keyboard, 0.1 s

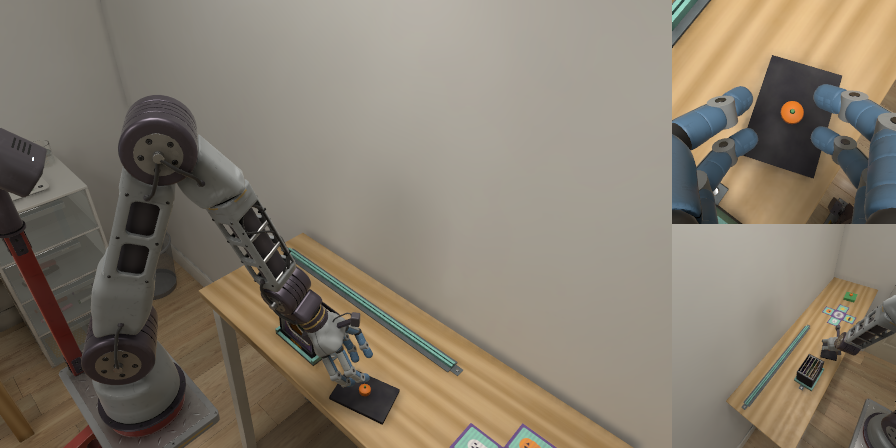R 44 860 669, 58 81 -11, -18 -1 -98, 44, tips 18 -30 147, 18 30 146, -18 30 147, -18 -30 147. Camera 1767, 0 58 81, 100 1 0

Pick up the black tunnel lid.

> d2 f7 s1 e1
